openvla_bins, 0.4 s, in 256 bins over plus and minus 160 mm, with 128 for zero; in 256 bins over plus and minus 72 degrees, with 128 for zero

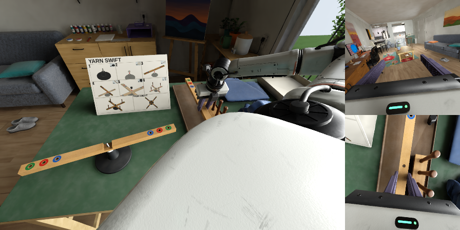R 160 -38 709, -5 48 88, 98 -13 13, 31. L -321 566 -370, -98 -7 17, 17 -68 71, 128. Base. Head -55 44. Camera 539, 0 -72 -69

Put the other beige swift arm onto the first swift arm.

128 75 77 128 126 127 0 128 128 128 128 128 128 255 128 128 128 128 128
